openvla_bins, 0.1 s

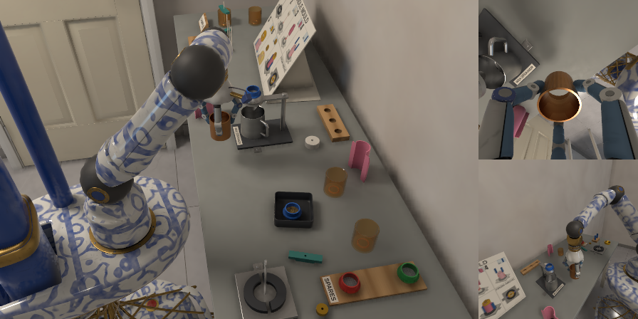R -53 -102 1265, 3 73 68, -88 35 -33, 51, tips 0 -32 146, 29 18 146, -29 17 146. Base. Camera 1707, -3 -73 -68

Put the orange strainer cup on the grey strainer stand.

129 112 116 128 115 115 64 128 128 128 128 128 128 128 128 128 128 128 128
